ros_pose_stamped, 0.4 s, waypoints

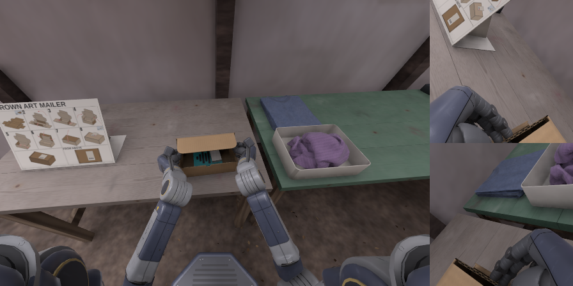R 536 -85 131, 73 54 -42, 50 -84 -21, 2, tips 15 37 125, 21 53 125, 5 55 127, -12 49 121, -27 49 109. L 502 151 131, 86 -30 -41, -23 -95 21, 1, tips 15 -38 124, 21 -53 125, 4 -55 127, -12 -51 121, -28 -50 109. Base. Head 0 48. Camera 110 0 625, 67 0 -74, 0 -100 0
right_pose: {position: {x: 0.5358, y: -0.0847, z: 0.1311}, orientation: {x: -0.825, y: -0.167, z: -0.491, w: 0.225}}
right_gripper: {position: 0.0017}
right_thumb: {thumb_x: 0.0154, thumb_y: 0.0372, thumb_z: 0.1246}
right_index: {index_x: 0.0212, index_y: 0.0532, index_z: 0.1248}
right_middle: {middle_x: 0.0049, middle_y: 0.0546, middle_z: 0.1271}
right_ring: {ring_x: -0.0124, ring_y: 0.0495, ring_z: 0.1209}
right_little: {little_x: -0.0271, little_y: 0.0493, little_z: 0.1095}
left_pose: {position: {x: 0.5020, y: 0.1509, z: 0.1311}, orientation: {x: 0.839, y: -0.043, z: 0.521, w: 0.151}}
left_gripper: {position: 0.0011}
left_thumb: {thumb_x: 0.0147, thumb_y: -0.0380, thumb_z: 0.1240}
left_index: {index_x: 0.0206, index_y: -0.0531, index_z: 0.1251}
left_middle: {middle_x: 0.0036, middle_y: -0.0550, middle_z: 0.1266}
left_ring: {ring_x: -0.0118, ring_y: -0.0513, ring_z: 0.1213}
left_little: {little_x: -0.0280, little_y: -0.0497, little_z: 0.1092}
base: {forward: 0.0000, left: 0.0000, turn_left: 0.000}
head: {pan: 0.000, tilt: 0.839}

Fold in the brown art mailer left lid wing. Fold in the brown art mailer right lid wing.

right_pose: {position: {x: 0.5364, y: -0.0833, z: 0.1294}, orientation: {x: -0.826, y: -0.168, z: -0.487, w: 0.229}}
right_gripper: {position: 0.0108}
right_thumb: {thumb_x: 0.0152, thumb_y: 0.0317, thumb_z: 0.1248}
right_index: {index_x: 0.0215, index_y: 0.0583, index_z: 0.1249}
right_middle: {middle_x: 0.0049, middle_y: 0.0601, middle_z: 0.1273}
right_ring: {ring_x: -0.0124, ring_y: 0.0552, ring_z: 0.1209}
right_little: {little_x: -0.0270, little_y: 0.0551, little_z: 0.1094}
left_pose: {position: {x: 0.5029, y: 0.1492, z: 0.1294}, orientation: {x: 0.840, y: -0.045, z: 0.517, w: 0.156}}
left_gripper: {position: 0.0000}
left_thumb: {thumb_x: 0.0178, thumb_y: -0.0519, thumb_z: 0.1191}
left_index: {index_x: 0.0203, index_y: -0.0496, index_z: 0.1239}
left_middle: {middle_x: 0.0044, middle_y: -0.0452, middle_z: 0.1219}
left_ring: {ring_x: -0.0118, ring_y: -0.0514, ring_z: 0.1213}
left_little: {little_x: -0.0279, little_y: -0.0497, little_z: 0.1092}
base: {forward: 0.0001, left: 0.0002, turn_left: 0.000}
head: {pan: -0.002, tilt: 0.838}
